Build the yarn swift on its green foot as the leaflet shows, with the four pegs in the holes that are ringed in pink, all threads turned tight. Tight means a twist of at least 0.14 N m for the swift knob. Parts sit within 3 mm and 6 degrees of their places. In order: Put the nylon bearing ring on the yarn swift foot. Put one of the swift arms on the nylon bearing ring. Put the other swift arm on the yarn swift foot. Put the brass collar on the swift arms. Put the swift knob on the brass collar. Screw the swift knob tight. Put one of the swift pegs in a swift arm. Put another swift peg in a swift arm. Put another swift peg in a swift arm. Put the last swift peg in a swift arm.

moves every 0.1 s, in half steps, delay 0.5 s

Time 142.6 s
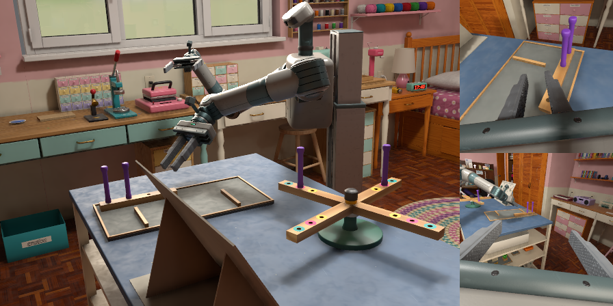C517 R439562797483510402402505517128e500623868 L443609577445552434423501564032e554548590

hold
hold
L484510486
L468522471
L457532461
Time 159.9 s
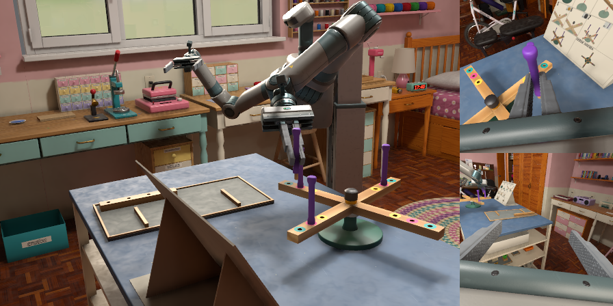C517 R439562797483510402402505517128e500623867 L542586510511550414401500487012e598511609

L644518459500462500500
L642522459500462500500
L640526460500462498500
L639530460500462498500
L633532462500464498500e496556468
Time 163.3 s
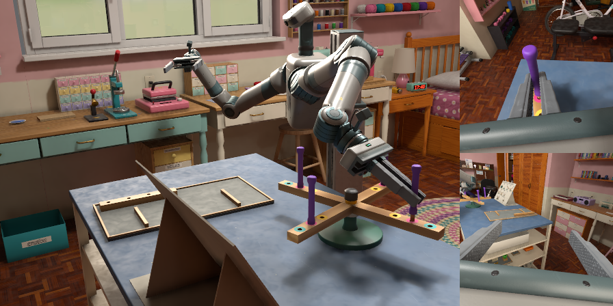C517 R439562797483510402402505517128e500623867 L597601480559550436427500432012e590535594

L502504501
L502508501
hold
L500504502500500500520
hold
hold
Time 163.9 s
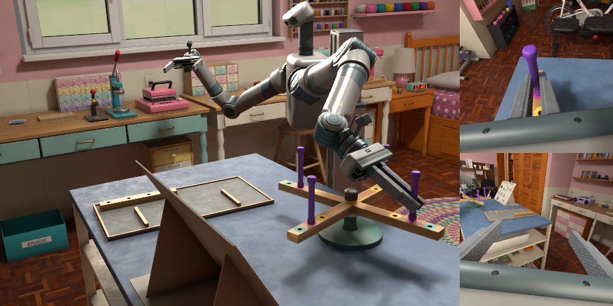C517 R439562797483510402402505517128e500623867 L597603480559550436427500432012e590536594

hold
L502496501
hold
hold
hold
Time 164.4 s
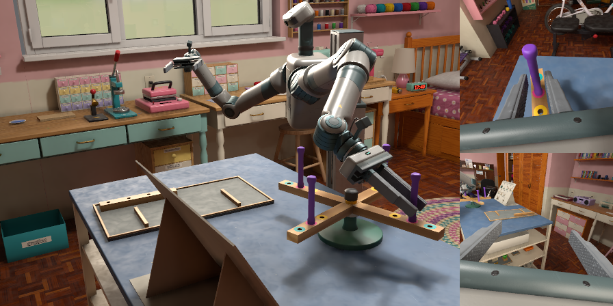C517 R439562797483510402402505517128e500623867 L597605480559550436427500432032e590536594

hold
L503496503
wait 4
L485482520
L468466537
L455444549
L451428550500500500540
L451410543500500500540
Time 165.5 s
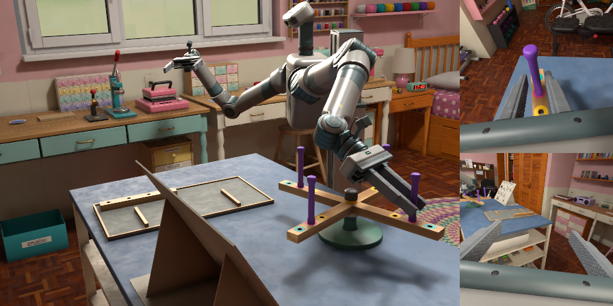C517 R439562797483510402402505517128e500623867 L597605480559550436427500432032e590536594

L451398535500500500539
L452388531
L452386531
L452384531
L456390528
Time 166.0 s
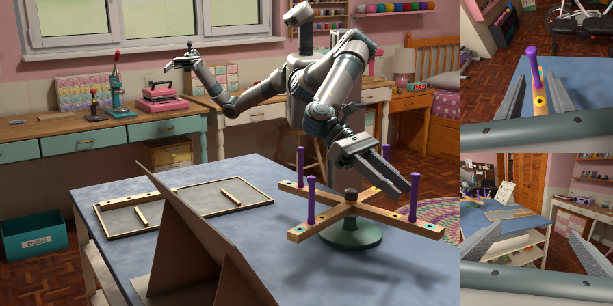C517 R439562797483510402402505517128e500623867 L589594488559550436426500432071e591527597

L468420521
L485456512
L497484505
hold
hold
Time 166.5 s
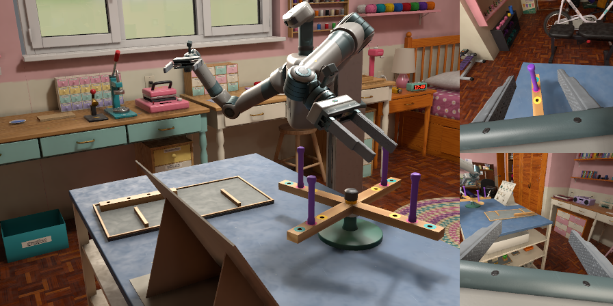C517 R439562797483510402402505517128e500623867 L579572494559550436426500432080e589517603

hold
hold
hold
hold
hold
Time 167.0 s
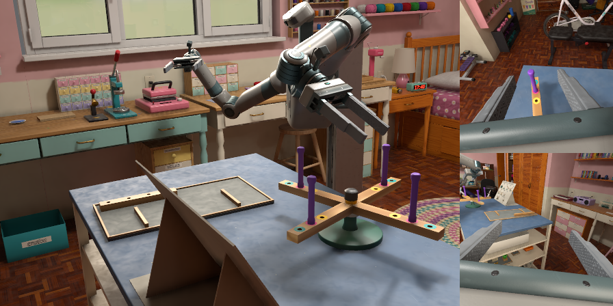C517 R439562797483510402402505517128e500623867 L576567495559550436426500432080e588515604

hold
hold
hold
hold
hold
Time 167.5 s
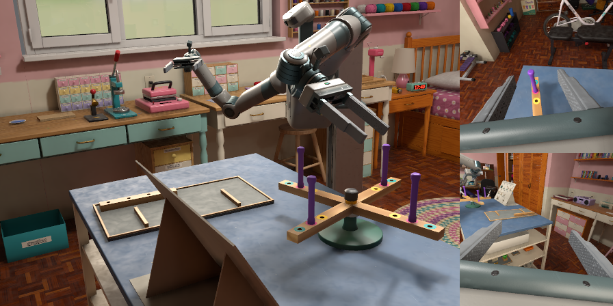C517 R439562797483510402402505517128e500623867 L576567495559550436426500432080e588515604

hold
hold
hold
hold
hold
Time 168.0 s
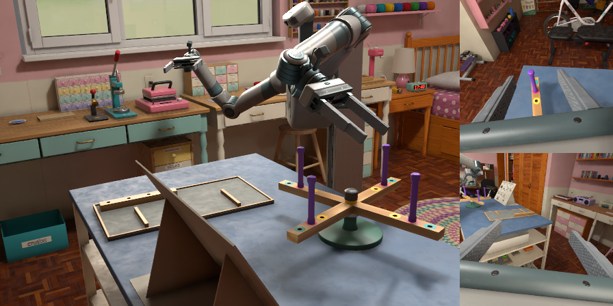C517 R439562797483510402402505517128e500623867 L576567495559550436426500432080e588515604

done
